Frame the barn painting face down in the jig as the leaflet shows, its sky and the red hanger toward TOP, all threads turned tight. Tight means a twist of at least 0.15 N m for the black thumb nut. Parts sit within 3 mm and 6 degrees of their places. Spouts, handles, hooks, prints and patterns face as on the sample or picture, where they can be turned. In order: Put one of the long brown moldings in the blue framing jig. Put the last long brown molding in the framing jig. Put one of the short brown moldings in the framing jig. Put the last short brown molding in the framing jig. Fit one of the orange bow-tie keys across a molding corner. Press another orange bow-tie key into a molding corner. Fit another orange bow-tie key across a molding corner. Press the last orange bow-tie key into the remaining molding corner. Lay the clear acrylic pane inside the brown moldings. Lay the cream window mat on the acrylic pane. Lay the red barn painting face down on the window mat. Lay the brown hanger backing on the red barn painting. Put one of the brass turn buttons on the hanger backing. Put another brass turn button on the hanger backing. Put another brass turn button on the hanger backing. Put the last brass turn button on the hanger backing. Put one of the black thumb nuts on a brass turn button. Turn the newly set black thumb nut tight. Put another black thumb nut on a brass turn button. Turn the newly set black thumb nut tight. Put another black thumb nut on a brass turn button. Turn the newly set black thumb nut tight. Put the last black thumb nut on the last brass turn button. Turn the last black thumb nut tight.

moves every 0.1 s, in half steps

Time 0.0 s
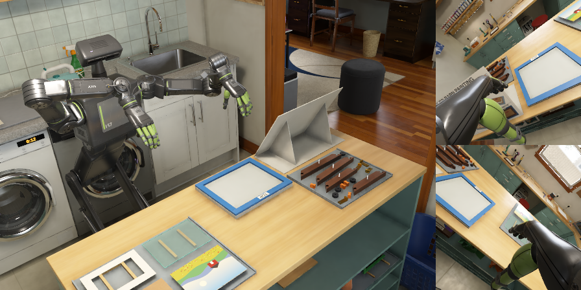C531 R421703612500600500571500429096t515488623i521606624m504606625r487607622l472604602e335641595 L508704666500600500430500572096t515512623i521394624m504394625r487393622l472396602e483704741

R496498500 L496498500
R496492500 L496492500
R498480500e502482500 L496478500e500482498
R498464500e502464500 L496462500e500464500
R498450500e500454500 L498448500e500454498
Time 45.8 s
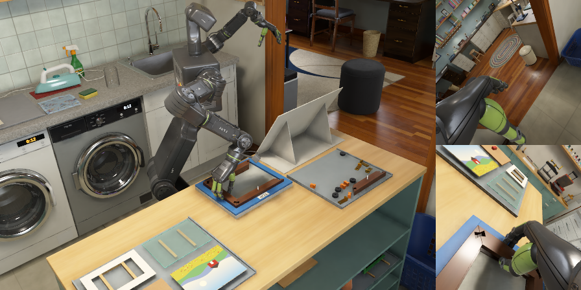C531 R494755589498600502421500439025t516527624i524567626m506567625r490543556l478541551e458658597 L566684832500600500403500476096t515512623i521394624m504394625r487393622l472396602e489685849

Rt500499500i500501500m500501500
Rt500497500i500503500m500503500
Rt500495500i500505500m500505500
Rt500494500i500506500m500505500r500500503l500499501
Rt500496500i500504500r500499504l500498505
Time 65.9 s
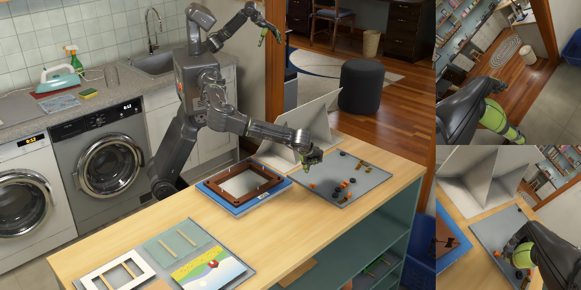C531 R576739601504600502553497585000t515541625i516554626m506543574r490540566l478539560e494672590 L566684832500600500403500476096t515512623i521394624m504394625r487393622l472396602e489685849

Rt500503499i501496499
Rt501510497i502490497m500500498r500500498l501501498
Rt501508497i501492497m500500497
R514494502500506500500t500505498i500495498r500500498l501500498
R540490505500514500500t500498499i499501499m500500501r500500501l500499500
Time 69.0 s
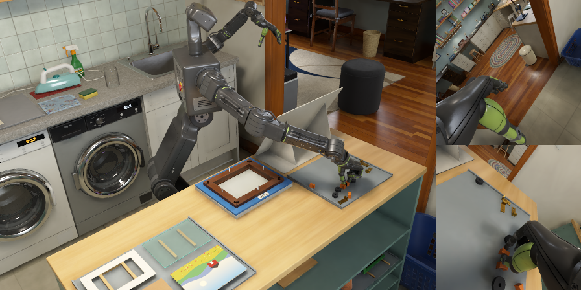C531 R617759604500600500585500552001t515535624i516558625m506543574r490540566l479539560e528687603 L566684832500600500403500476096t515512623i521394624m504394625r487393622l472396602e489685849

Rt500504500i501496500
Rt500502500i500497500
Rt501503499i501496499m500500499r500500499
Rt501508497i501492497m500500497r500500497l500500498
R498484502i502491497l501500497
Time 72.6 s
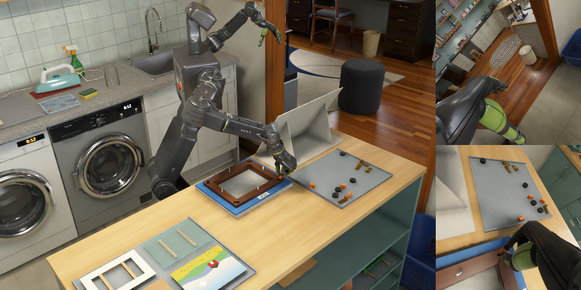C531 R552750610474594522595528490000t516538624i517555625m507545563r490543556l478542551e472666592 L566684832500600500403500476096t515512623i521394624m504394625r487393622l472396602e489684849

R500500500
R500500500
R498502500
R498498500
hold
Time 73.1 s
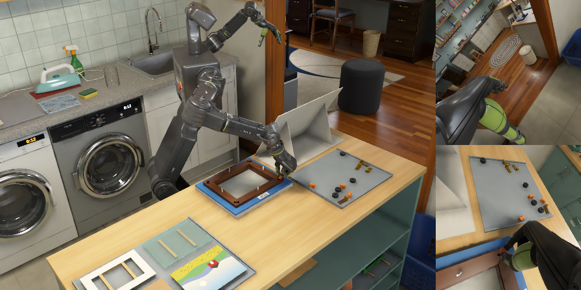C531 R552751610474594522595528490000t517538624i517555625m507545563r490543556l478542551e472666592 L566684832500600500403500476096t515512623i521394624m504394625r487393622l472396602e489684849

Rt500512496i501489496
hold
hold
hold
R498496498504494500500t502516494i503484494
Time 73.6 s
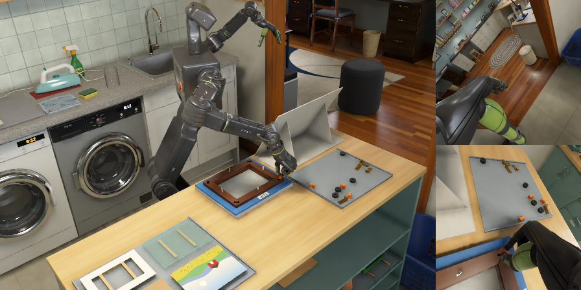C531 R552750610474594522595528490000t516538624i516556625m507545563r490543556l478542551e472666592 L566684832500600500403500476096t515512623i521394624m504394625r487393622l472396602e489684849

R496494498506488498500t502517493i503483493
R494494498
R490498500
R490500502
R494504502
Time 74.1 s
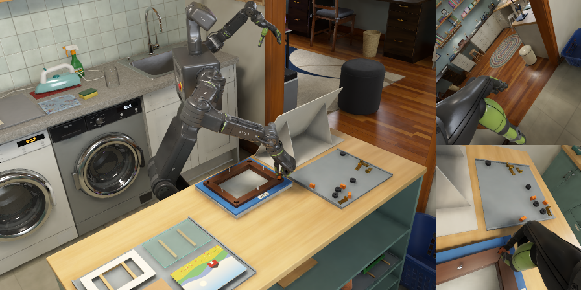C531 R550750610474594523596528496000t516538623i516555625m507545563r490543556l478542551e471666592 L566684832500600500403500476096t515512623i521394624m504394625r487393622l472396602e489684849

R498504500
hold
R500500498
R498500498
R498498498496500500500
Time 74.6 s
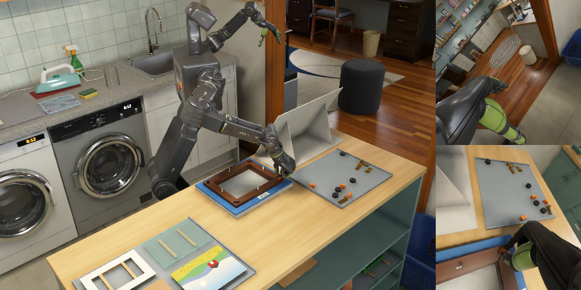C531 R550751609474594523596528496000t516539623i516555625m507545563r490543556l478542551e471667592 L566684832500600500403500476096t515512623i521394624m504394625r487393622l472396602e489684849

R498498500488500502500
R500498504482500502500
R500498508478498503500
R500498508476498503500
R502498506478500503500
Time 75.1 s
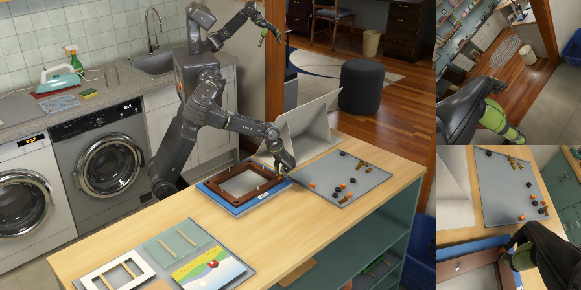C531 R550751610472596510596529493000t516538623i516555625m507545563r490543556l478542551e474664592 L566684832500600500403500476096t515512623i521394624m504394625r487393622l472396602e489684849

R504498504486500502500
R504498502494500500500
R504498500498500496500
R502498500500500490500
R500500500500500484500
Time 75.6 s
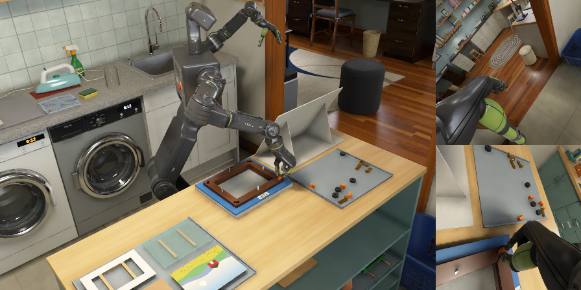C531 R551751610474596501596526490000t516538623i516555625m507545563r490543556l478542551e475664592 L566684832500600500403500476096t515512623i521394624m504394625r487393622l472396602e489684849

R496500500497500478500t501517494i503483493
R494498500499500474500
R492500500499500472500
R490500500499500472500e442520512
R488502500497498472500e436536516
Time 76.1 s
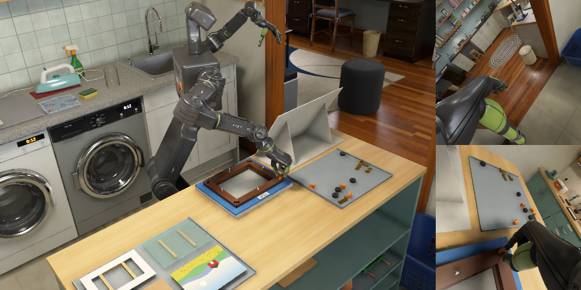C531 R550751610496600500599504490000t516539623i516556625m507545563r490543556l478542551e464665594 L566684833500600500403500476096t515512623i521394624m504394625r487393622l472396602e489684849

R490504500497498472500e436540518
R490504500497500476500e442542520
R490506500497500480500
R492506500498500486500
R494506498500496498500
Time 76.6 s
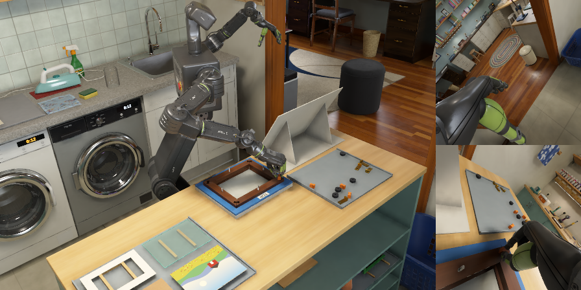C531 R549751611516599497598484491000t516539623i516556626m507545563r490543556l478542551e450676599 L566684833500600500403500476096t515512623i521394624m504394625r487393622l472396602e489684849

R498506498502494510500
R502504496502500516500
R502504498502506514500t501515495
R500504498500504510500i504481492
hold
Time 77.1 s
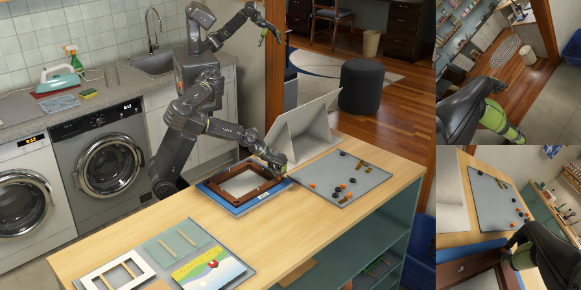C531 R549752611509600499599491490000t517539624i520556626m507545563r490543556l478542551e456670596 L566684833500600500403500476096t515512623i521394624m504394625r487393622l472396602e489684849

hold
hold
R498498502500500500500
Rt497518493i491482491
hold
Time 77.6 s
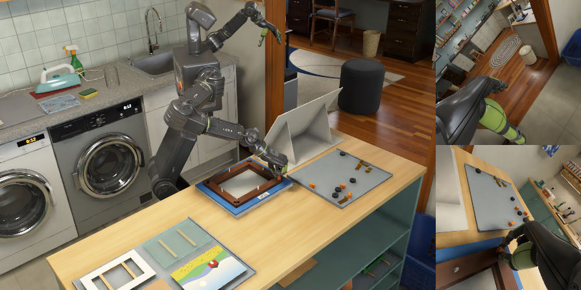C531 R550751610508600498599492489000t520537625i527555626m507545563r490543556l478542551e456670596 L566684832500600500403500476096t515512623i521394624m504394625r487393622l472396602e489684849

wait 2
Rt501517493
Rt501513495i497483492
Rt500505499i498495499
Rt500499500i501501500
Rt500497500i501503500
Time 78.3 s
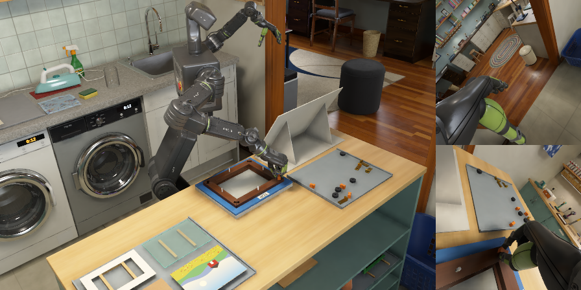C531 R549751610508600498599492490000t518536625i523557626m507545563r490543556l478542551e456670596 L566684833500600500403500476096t515512623i521394624m504394625r487393622l472396602e489684849

Rt500495500i502505500
Rt498494500i498507500m500499505r500498504l500498504
Rt497496500i495505500m500498507r500499504l500499503
Ri494502500m500498507r500498507l501498505
Rm500500506l500500503
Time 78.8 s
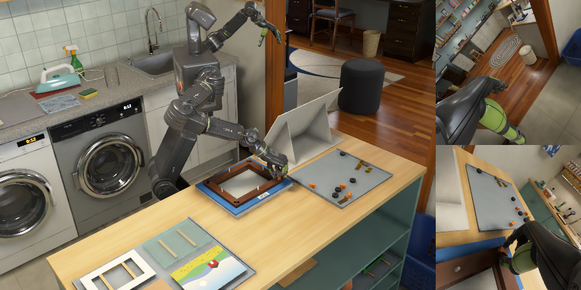C531 R549752610508600498599492490008t516530624i518563626m507543570r490541562l478540555e456670596 L566684832500600500403500476096t515512623i521394624m504394625r487393622l472396602e489684849

R498500504i497500500m500500504r500499505l500500503
R498500506500500502500m500500503r500500502l500500502
R498492504502500510500r500500502
R500484502502500514500l501500501
R502478500502500510500i499500500l501500501
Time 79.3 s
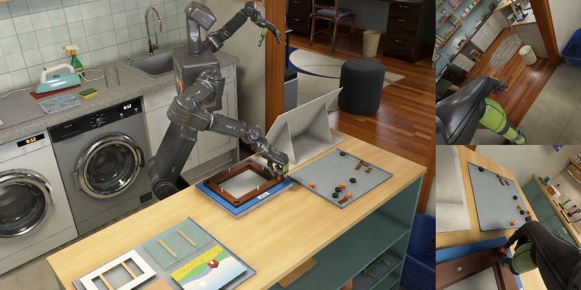C531 R549750611501600500599499490008t515530624i516563626m507543574r490540566l479540558e459666595 L566684832500600500403500476096t515512623i521394624m504394625r487393622l472396602e489684849

R500476502
R498482502l500499501
hold
hold
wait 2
R500498500
